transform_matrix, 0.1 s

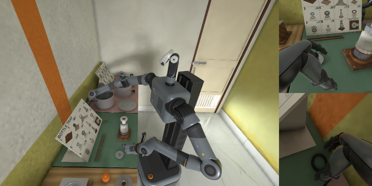R 689 -413 41, -1 1 -100, 97 26 -1, 74, tips 16 1 124, 28 91 125, 6 92 125, -13 40 66. L 366 97 68, -10 -56 -82, -99 17 1, 58, tips 16 4 124, 28 -97 125, 6 -44 75, -13 -40 66. Base. Camera 501 663 930, -28 -79 -54, -95 30 4
right matrix: -0.259 0.966 -0.010 0.689 0.966 0.259 0.008 -0.413 0.010 -0.008 -1.000 0.041; gripper: 0.074; thumb: 0.016 0.001 0.124; index: 0.028 0.091 0.125; middle: 0.006 0.092 0.125; ring: -0.013 0.040 0.066
left matrix: -0.133 -0.986 -0.105 0.366 -0.811 0.169 -0.560 0.097 0.569 0.011 -0.822 0.068; gripper: 0.058; thumb: 0.016 0.004 0.124; index: 0.028 -0.097 0.125; middle: 0.006 -0.044 0.075; ring: -0.013 -0.040 0.066
base: 0.000 0.000 0.000

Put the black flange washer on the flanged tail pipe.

right matrix: -0.258 0.966 -0.010 0.689 0.966 0.259 0.008 -0.413 0.010 -0.008 -1.000 0.041; gripper: 0.075; thumb: 0.017 0.001 0.124; index: 0.028 0.092 0.125; ring: -0.013 0.040 0.067
left gripper: 0.057; thumb: 0.017 0.004 0.124; ring: -0.013 -0.040 0.067
